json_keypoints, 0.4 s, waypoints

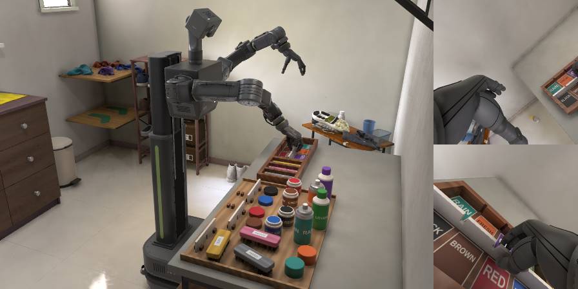R 517 78 44, 7 1 -100, 100 1 7, 15, tips 12 26 104, 20 53 105, 5 53 105, -9 36 49, -19 35 44. L 429 332 345, 0 0 -100, -100 0 0, 81, tips 13 10 103, 18 -89 104, 3 -90 105, -11 -90 102, -24 -88 86. Base. Camera 841 -1594 734, -37 85 -37, 92 39 0
{"right": {"points": [507.9, 76.3, 163.7, 499.6, 77.4, 42.7, 534.0, 77.8, 45.3], "thumb": [12.1, 25.9, 104.1], "index": [19.8, 53.4, 105.3], "middle": [5.2, 52.7, 105.1], "ring": [-8.7, 35.9, 48.8], "little": [-18.6, 34.6, 43.9]}, "left": {"points": [429.3, 332.3, 464.8, 378.7, 332.2, 344.9, 479.3, 332.2, 344.7], "thumb": [12.6, 10.3, 103.3], "index": [17.7, -89.0, 104.3], "middle": [3.3, -89.5, 105.2], "ring": [-10.6, -90.1, 102.1], "little": [-23.7, -87.9, 85.7]}, "base": [0.0, 0.0, 0.000]}

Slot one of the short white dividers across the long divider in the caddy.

{"right": {"points": [507.7, 76.3, 180.8, 498.5, 77.4, 59.8, 534.8, 77.8, 62.5], "thumb": [12.2, 24.8, 104.0], "index": [19.9, 53.3, 105.3], "middle": [5.2, 53.4, 105.2], "ring": [-8.7, 33.8, 54.5], "little": [-18.3, 33.5, 48.3]}, "left": {"points": [429.3, 332.3, 464.4, 378.9, 332.3, 344.4, 479.5, 332.4, 344.3]}, "base": [0.0, -0.1, 0.000]}
